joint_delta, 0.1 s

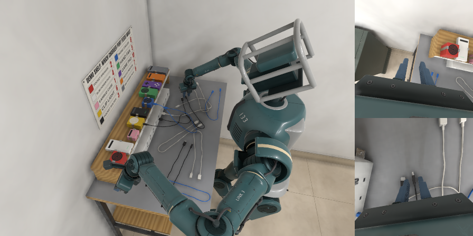R joints 75 71 -105 79 -106 56 -106, 450 -543 30, 13 -22 -97, -84 -54 1, 24. L joints 122 64 -123 108 -100 60 -132, 534 323 279, 52 0 -86, 0 -100 0, 30. Torso joints 423. Base. Camera 218 692 1060, 17 -69 -71, -97 -23 -1

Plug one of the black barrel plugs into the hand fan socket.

R492489501488499504541500 B500500500
